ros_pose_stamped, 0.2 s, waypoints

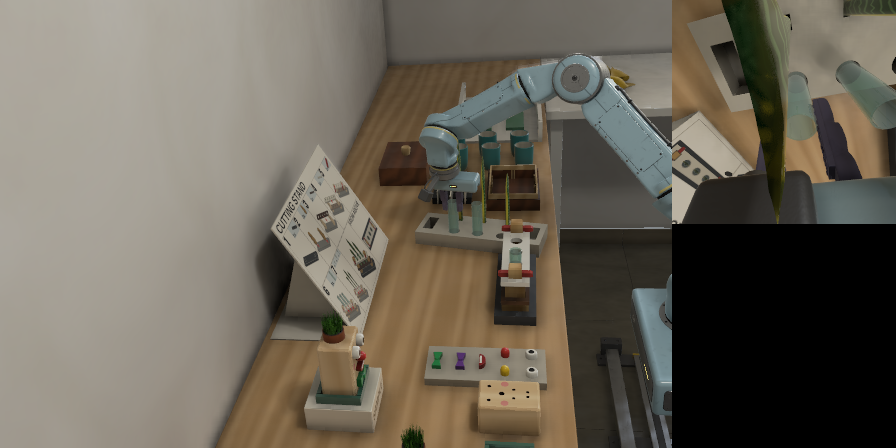R 584 -276 104, -3 -14 -99, -98 22 0, 23. Camera 439 1421 959, 22 -86 -46, -98 -19 -11
pose: {position: {x: 0.5845, y: -0.2756, z: 0.1040}, orientation: {x: 0.622, y: -0.779, z: 0.046, w: 0.057}}
gripper: {position: 0.0231}

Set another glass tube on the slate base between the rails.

pose: {position: {x: 0.5845, y: -0.2756, z: 0.1075}, orientation: {x: 0.627, y: -0.776, z: 0.047, w: 0.057}}
gripper: {position: 0.0135}
